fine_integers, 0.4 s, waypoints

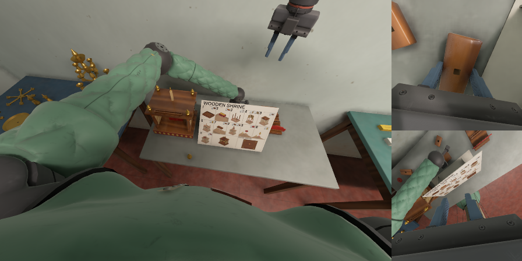R 639 -197 1329, 0 0 -100, -38 -92 0, 36. L 765 -151 803, 0 0 -100, -100 0 0, 58. Base. Head 9 59. Camera 134 6 1589, 51 8 -86, 16 -99 0
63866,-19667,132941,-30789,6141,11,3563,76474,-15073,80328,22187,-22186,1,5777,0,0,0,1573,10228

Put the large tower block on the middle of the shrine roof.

63882,-19678,132932,-30796,6142,12,3564,76491,-14788,83940,22184,-22182,-20,4753,-2,-1,1,1573,10225
